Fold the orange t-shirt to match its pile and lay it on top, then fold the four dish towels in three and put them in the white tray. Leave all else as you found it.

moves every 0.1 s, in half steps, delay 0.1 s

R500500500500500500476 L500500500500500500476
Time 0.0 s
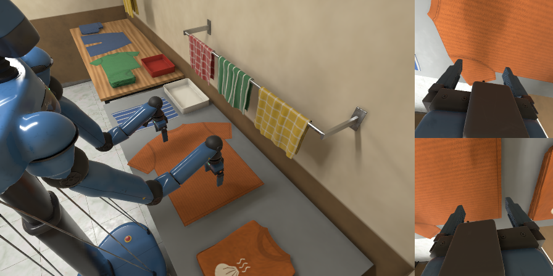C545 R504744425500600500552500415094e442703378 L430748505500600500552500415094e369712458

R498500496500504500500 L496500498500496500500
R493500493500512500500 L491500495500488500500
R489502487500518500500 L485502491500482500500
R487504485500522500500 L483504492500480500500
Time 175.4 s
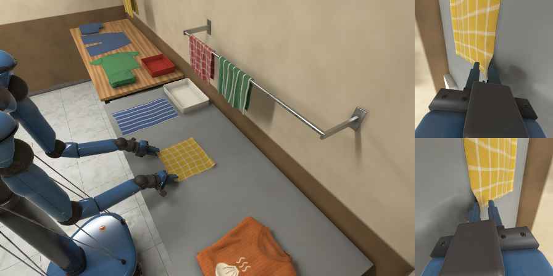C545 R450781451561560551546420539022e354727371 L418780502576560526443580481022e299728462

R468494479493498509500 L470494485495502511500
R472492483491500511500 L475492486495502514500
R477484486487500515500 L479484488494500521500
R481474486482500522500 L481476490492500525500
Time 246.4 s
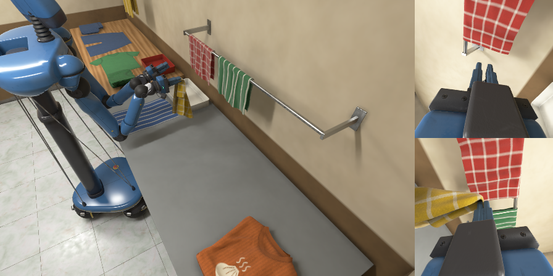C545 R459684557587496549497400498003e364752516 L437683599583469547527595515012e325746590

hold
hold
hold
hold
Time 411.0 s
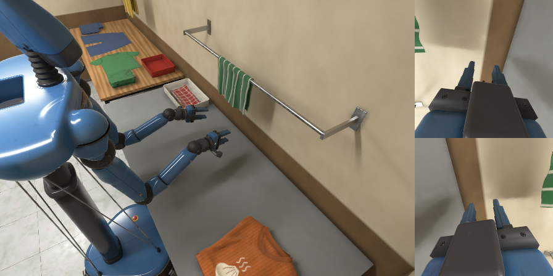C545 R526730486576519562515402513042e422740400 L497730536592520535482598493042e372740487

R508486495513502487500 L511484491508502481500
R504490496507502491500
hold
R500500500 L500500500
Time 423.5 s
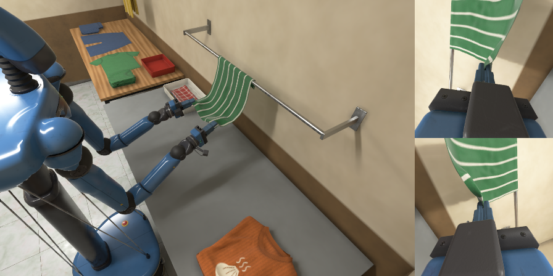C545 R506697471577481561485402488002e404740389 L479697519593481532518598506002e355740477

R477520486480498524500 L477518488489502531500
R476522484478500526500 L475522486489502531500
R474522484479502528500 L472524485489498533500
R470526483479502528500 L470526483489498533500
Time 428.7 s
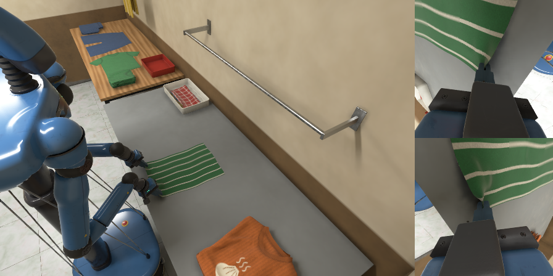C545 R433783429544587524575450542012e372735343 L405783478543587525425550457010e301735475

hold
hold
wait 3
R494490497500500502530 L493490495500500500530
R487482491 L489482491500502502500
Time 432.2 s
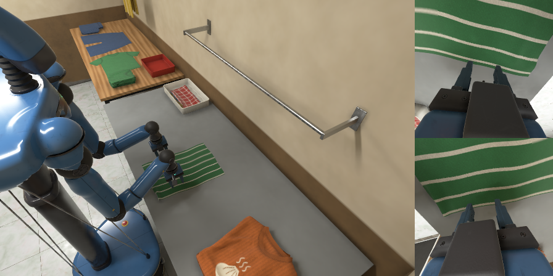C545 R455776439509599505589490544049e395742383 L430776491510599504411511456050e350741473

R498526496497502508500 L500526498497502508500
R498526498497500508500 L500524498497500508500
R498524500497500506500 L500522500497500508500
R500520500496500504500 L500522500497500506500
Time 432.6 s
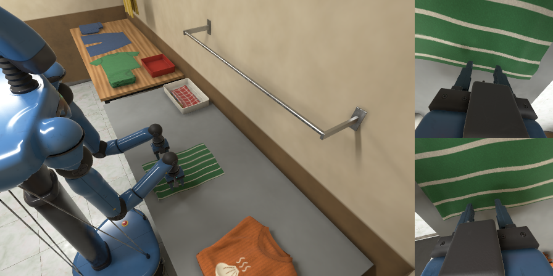C545 R455782439503600502590497543049e397742384 L430782490503600502410504457050e352741473

R500516500496500504500 L500518500
R500512500 L500512500498500502500
R498506500500500502500 L498506500
hold
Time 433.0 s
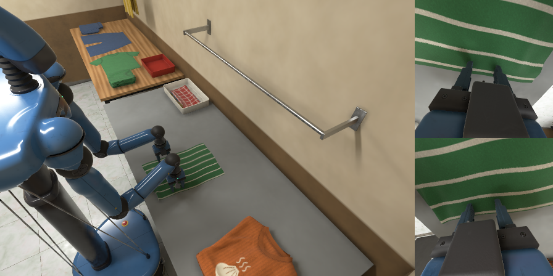C545 R455786439500600500590500543049e398742385 L430786491500600500410500457050e353741474

hold
hold
R500500500 L500502500
R500502500 L500504500
R500504500 L500506500
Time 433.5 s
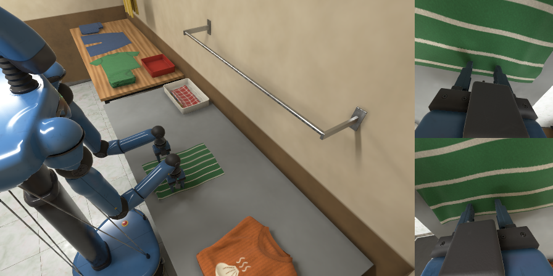C545 R455786439500600500590500543049e398742385 L430786491500600500410500457050e353741474

L500508500
L500510500
R502504500
L500508500
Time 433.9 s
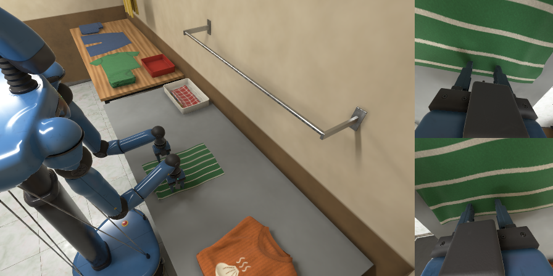C545 R455786439500600500590500543049e398741385 L430786491500600500410500457050e353741474

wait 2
R500504500500500500490 L500508500500500500490
R500504500500500500490 L500508500500500500490
R502504500500500500490 L500508500500500500490
L500508500500500500490
R500504500500500500490 L500508500498500500490
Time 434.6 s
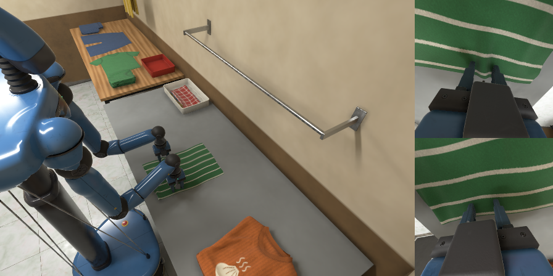C545 R455786438500600500590500543040e398742385 L430786490500600501410500457037e353741474

R500504500500500500490 L500508500498500500490
R500504500500500500490 L500508500500500500490
R502504500500500500490 L500508500500500500490
R502504502500500500490 L498508500500500500490
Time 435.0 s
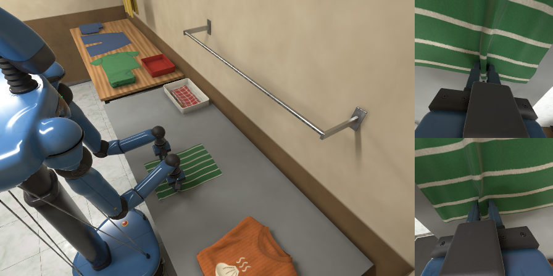C545 R455786438500600500590500543020e397742385 L430786490500600500410500457017e353741474

R500506502500500500490 L498508500500500500491
R500504500500500500493 L500508500500500500494
R500504500500500500494 L500508500498500500495
R502506500500500500495 L500508500498500502495
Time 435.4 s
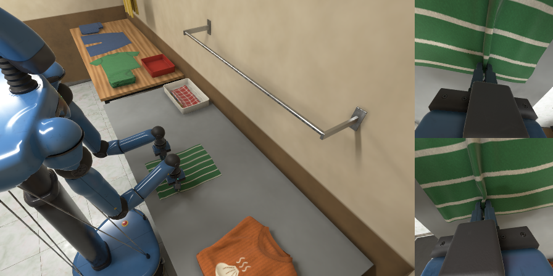C545 R455786438500600500590500543009e397742385 L430786490500600500410500457009e353741474

R500506500500500502495 L500508500500500502495
R500506500500500502495 L500508500500500500495
hold
R500504500500500500500
hold
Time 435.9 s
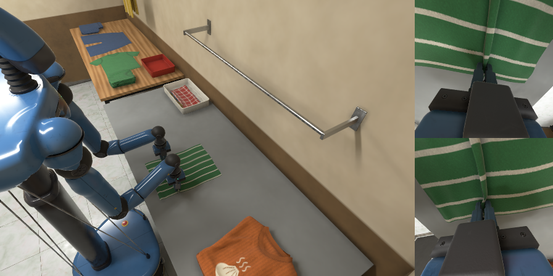C545 R455786438500600500590500543009e398742385 L430786490500600500410500457009e353741474

hold
R502506500
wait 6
R502504500
hold
hold
R502496502502500498500 L500500502502500498500
R502486502503500494500 L500490502503500494500
R502476502505500491500 L500478502503500492500
R502472502505498489500 L500470502503500490500
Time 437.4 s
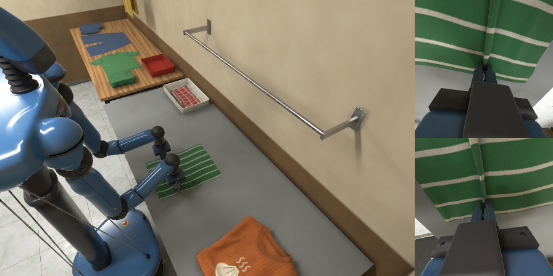C545 R455784439503600502590496543008e396742383 L430785491503600502410504457009e351741473

R504468504505498489500 L500468502505500489500
R507466505505500489500 L502466504507498489500
R509464505505500487500 L506464503507498489500
R509460505507498487500 L507460505507498487500
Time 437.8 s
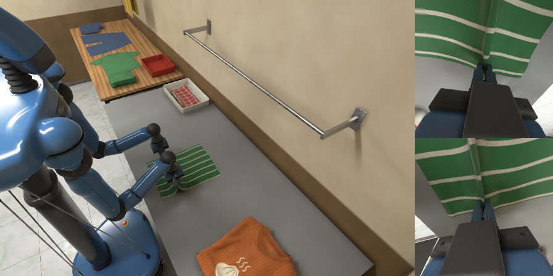C545 R456777440512599506589487544008e395742382 L431777491512599506411513456009e349741472

R513456507507498485500 L509456507507498485500
R515452511507498485500 L513452509507500485500
R519446514508498483500 L517448512508500483500
R528442515508498483500 L522444516508498483500
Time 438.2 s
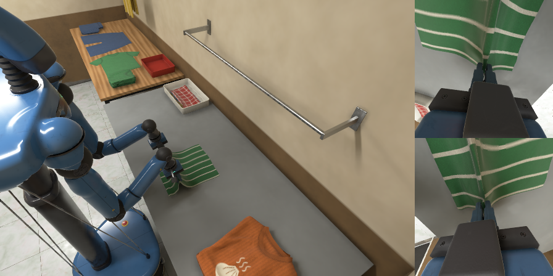C545 R459766442523597511586475544008e395742383 L433767493523597511413525457009e348742472

R532440519510498483500 L526440518508498483500
R534440521510500481500 L530438519510498481500
R532438519510500481500 L530438521510498481500
R532438519510498481500 L528438519510498483500
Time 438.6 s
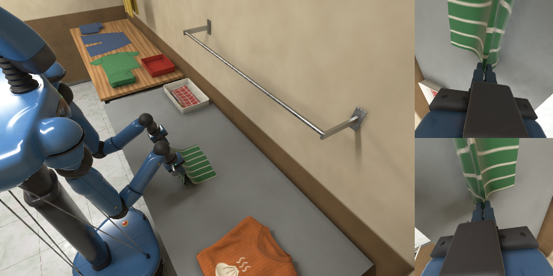C545 R466753446536591519581459542007e398741386 L439753497536592518419540458009e352741473

R532438519508498481500 L528438519510498481500
R532438521508498483500 L530438519510500481500
R534440521510498483500 L530440521510500483500
R534440521510500481500 L530440521510498483500
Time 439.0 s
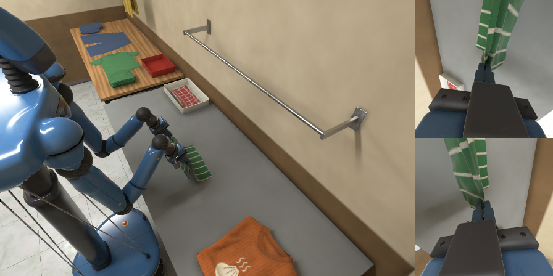C545 R473739451548584526574446540007e403740391 L446739502548584525426554461003e357740474

R532440519510500481500 L530440519510498481500
R530438517510498483500 L526438518510498483500
R526440516509498485500 L522440516508498483500
R521440514508500483500 L521440514508500483500
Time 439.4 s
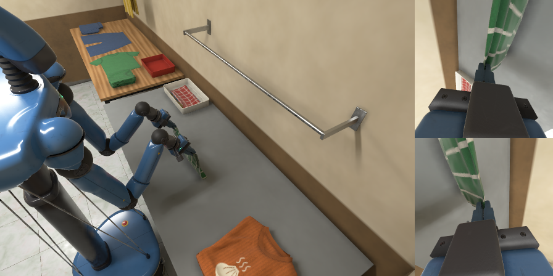C545 R480725455558575533565433536006e408738396 L452726506558575532434566464003e363738476

R519440512508500483500 L519440512509500485500
R517440512509500485500 L515440511509498485500
R517442510509500487500 L515442509509500485500
R515444509509498487500 L513444509509500487500
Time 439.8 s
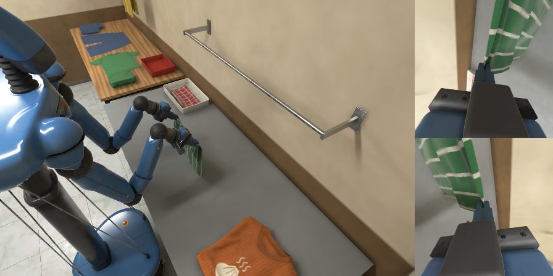C545 R485712458566565537557424532003e412736400 L456713508566565537443576468003e368736477

R513446507507500487500 L511446507507498487500
R511448507507500487500 L511448505507500487500
R509452507507500487500 L509452505507500489500
R507458505505500489500 L505458506505500491500
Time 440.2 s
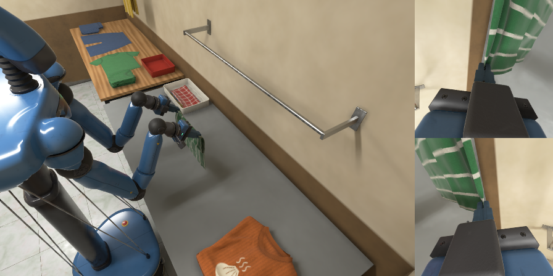C545 R488700459572556541549417527003e415734404 L459701510572557540450582473003e373734477

R502476502 L502474504503500494500
R500492500
hold
hold
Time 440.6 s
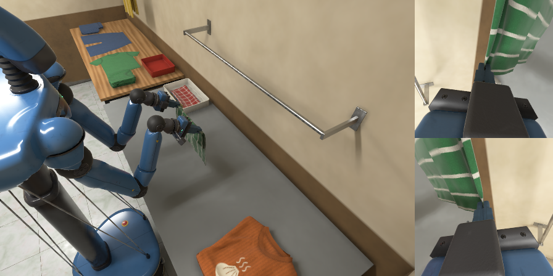C545 R488696460574553542546415526003e416733405 L459696511574553542453585474003e375733478

hold
hold
hold
hold
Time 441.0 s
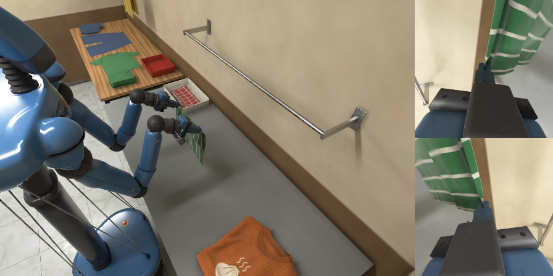C545 R488696460574553542546415526003e416733405 L459696511574553542453585474003e375733478

hold
hold
hold
hold
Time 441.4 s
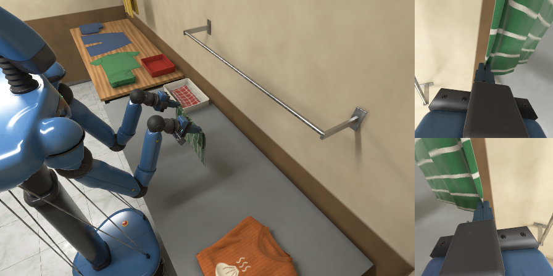C545 R488696460574553542546415526003e416733405 L459696511574553542453585474003e375733478

hold
hold
hold
hold
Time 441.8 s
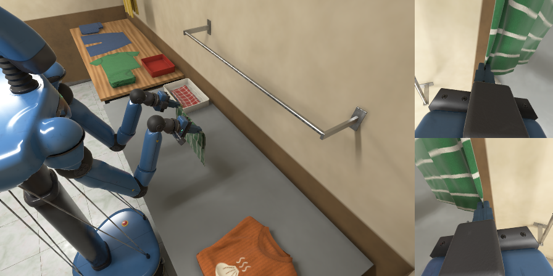C545 R488696460574553542546415526003e416733405 L459696511574553542453585474003e375733478

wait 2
B500503500
B500509500
B502516500
B503524500
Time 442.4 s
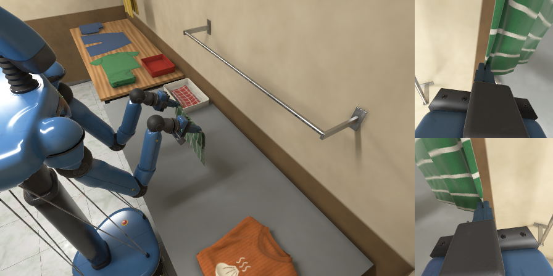C545 R487696462574553542546415526003e415733409 L458696513574553542453585475003e373733481

B504531500
B505537499
B506543499
B507548500
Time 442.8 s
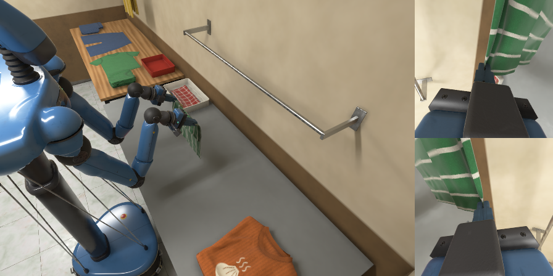C545 R481696478574553542546415526003e409733424 L452696529574553542453585474003e367733496

B507552500
L498500502 B508557499
B508561499
B509564500
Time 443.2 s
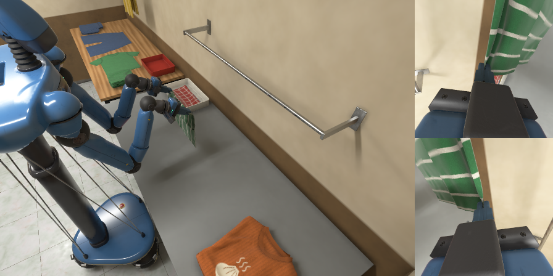C545 R472696501574553542546415526003e399733447 L443696552574553541453585475003e358733520

B509565500
B509567499
B509568499
B509567500
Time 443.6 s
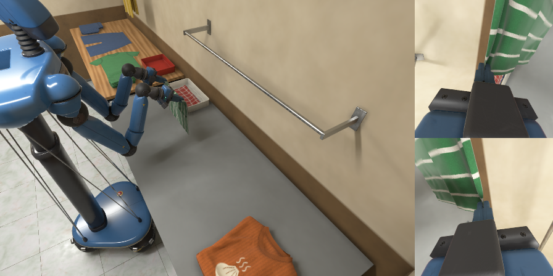C545 R461696529574553541546415526003e388733475 L432696580574553541453585475003e347733548

B509566500
B509564499
B509562499
B508559500
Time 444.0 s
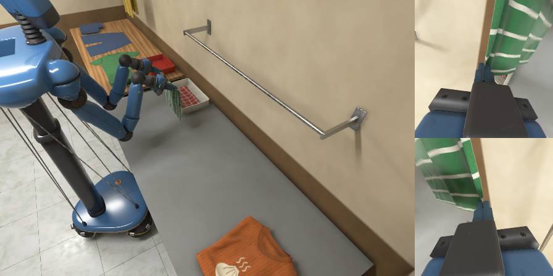C545 R450696557574553541546415526003e378733503 L421696608574553541453585475003e337733575

B507554500
B507549499
B506545499
B505539500
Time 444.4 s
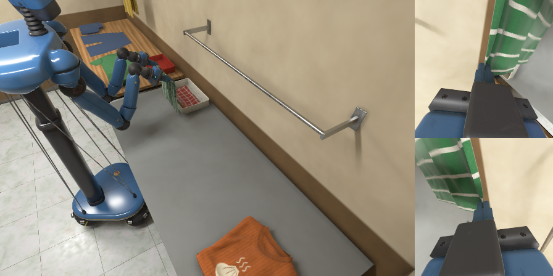C545 R442696578574553541546415526003e369733524 L413696629574553541453585475003e328733597

B504533500
B504526500
B503519500
B502512500
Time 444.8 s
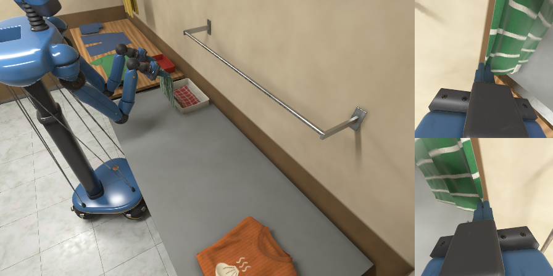C545 R437696590574553541546415526003e365733535 L408697641574553541453585474003e324733608

hold
hold
hold
hold
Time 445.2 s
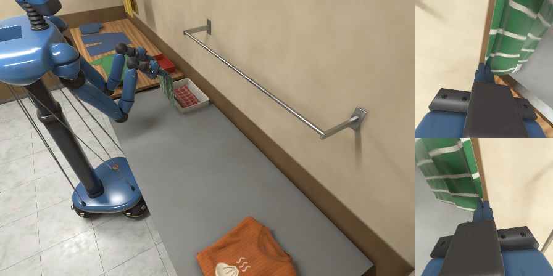C545 R437696590574553541547415526003e365733536 L408696641574553541453585475003e324733609

hold
hold
hold
hold
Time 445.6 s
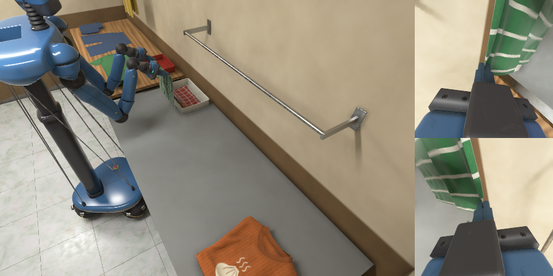C545 R437696591574553541546415526003e365733536 L408697642574553541453585475003e323733609

hold
hold
hold
hold
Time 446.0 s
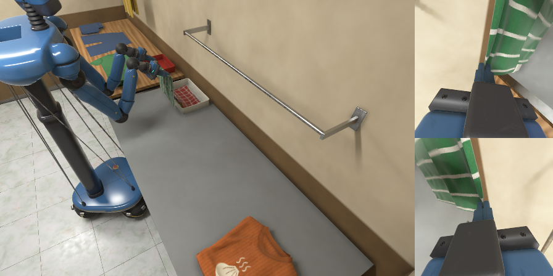C545 R437696590574553541547415526003e365733536 L408696641574553541453585475003e323733609

hold
hold
hold
hold
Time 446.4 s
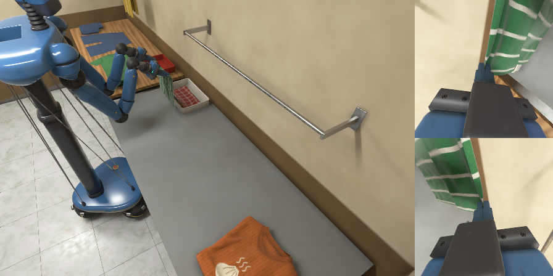C545 R437696590574553541546415526003e365733536 L408696641574553541453585475003e323733609

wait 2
R500500502 L500500502
R503500508 L503500508
R503500516 L503500516
R506502522 L506502522
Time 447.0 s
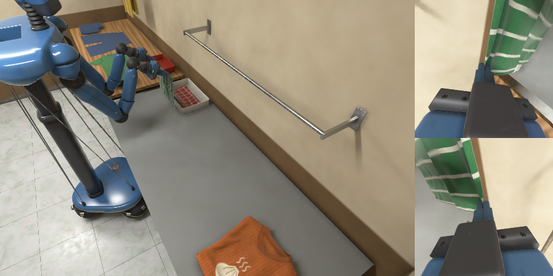C545 R437696592574553541547415526003e365732537 L409697643574553541453585475003e324733610

R508502525 L508502525
R508504525 L508502525
R508504525 L508502525
R510504525500500502500 L510504525500500502500
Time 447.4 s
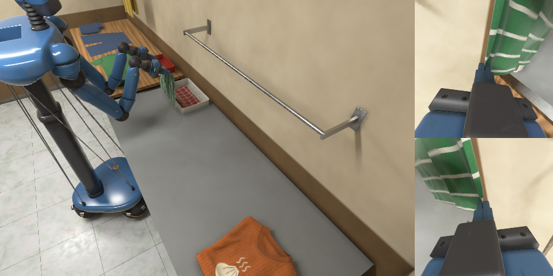C545 R439697597574553541547415526003e365731540 L411697648574553541453585475003e324732613

R510504525 L511504527
R513506527 L513506527498500500500
R513506527 L513508527
R515508527 L515508527500498500500
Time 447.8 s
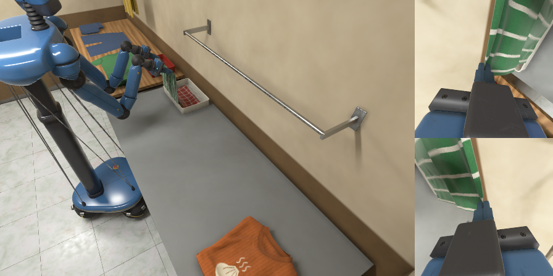C545 R442698603573554541547416526003e367730543 L413699654574554540452584474003e325731616

R515510527498500502500 L515508527
R516510525 L515508527500500502500
R516510525 L516510525
R516512525 L518512522498500500500
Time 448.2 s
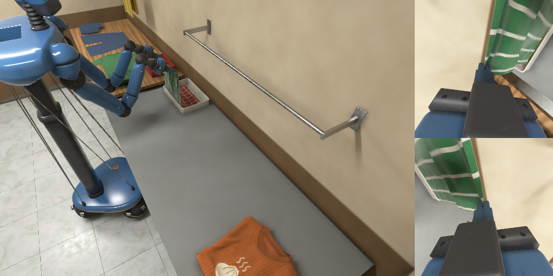C545 R446701609573555540548417527003e368728545 L417701660573555541452583474003e327730618

R516512521 L516514523
R516512519500500502500 L516514519
R515514515 L515514515
R515514513 L515514513
